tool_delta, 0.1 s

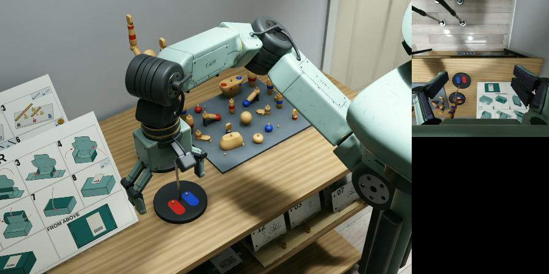R -101 722 672, 0 100 -1, -82 -1 -57, 120. Base. Camera 1058, -3 66 75, 100 5 0

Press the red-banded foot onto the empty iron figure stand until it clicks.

R476463513499501501500 B500500500
